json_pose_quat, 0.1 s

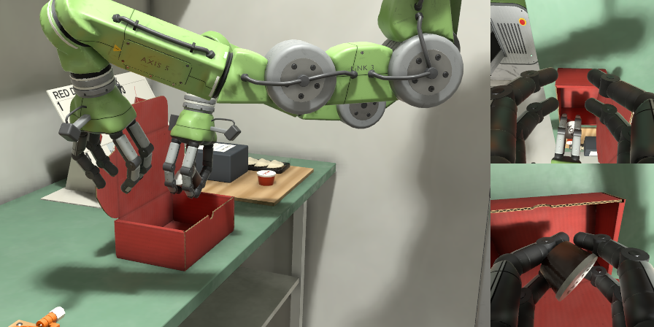R 473 95 125, 9 22 -97, 0 98 22, 4, tips 19 -10 145, 18 9 145, -18 10 145, -18 -9 145. L 472 309 209, 0 -31 -95, 100 0 0, 30, tips 18 23 146, 18 -23 147, -18 -23 147, -18 23 147. Base. Camera -68 1089 489, 37 -89 -27, -92 -39 1
{"right": {"position": [0.473, 0.095, 0.125], "rotation": [0.043, 0.007, 0.993, 0.109], "gripper": 0.004, "thumb": [0.019, -0.010, 0.145], "index": [0.018, 0.009, 0.145], "middle": [-0.018, 0.010, 0.145], "ring": [-0.018, -0.009, 0.145]}, "left": {"position": [0.472, 0.309, 0.209], "rotation": [0.111, 0.698, 0.699, -0.111], "gripper": 0.030, "thumb": [0.018, 0.023, 0.146], "index": [0.018, -0.023, 0.147], "middle": [-0.018, -0.023, 0.147], "ring": [-0.018, 0.023, 0.147]}, "base": [0.000, 0.000, 0.000]}

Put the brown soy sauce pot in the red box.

{"right": {"position": [0.481, 0.089, 0.112], "rotation": [0.043, 0.004, 0.998, 0.051], "gripper": 0.009, "thumb": [0.019, -0.013, 0.146], "index": [0.018, 0.012, 0.146], "middle": [-0.018, 0.013, 0.146], "ring": [-0.018, -0.012, 0.146]}, "left": {"thumb": [0.018, 0.023, 0.147]}}
